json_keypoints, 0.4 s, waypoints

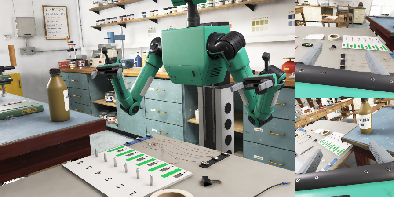R 573 -74 259, 66 74 -17, 74 -67 -4, 110. L 336 508 212, 99 5 -9, 4 -99 -13, 101. Camera 1261 1104 393, -61 -77 -19, -78 63 -6
{"right": {"points": [494.2, -161.9, 279.0, 524.9, -30.1, 261.7, 621.1, -117.3, 256.0]}, "left": {"points": [216.6, 502.0, 222.7, 338.3, 448.2, 203.9, 333.5, 568.1, 219.8]}}

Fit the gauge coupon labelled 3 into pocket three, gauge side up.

{"right": {"points": [494.5, -162.2, 278.9, 525.2, -30.3, 261.7, 621.4, -117.6, 256.0]}, "left": {"points": [320.8, 469.5, 191.3, 431.7, 414.2, 146.9, 438.5, 520.8, 162.5]}}
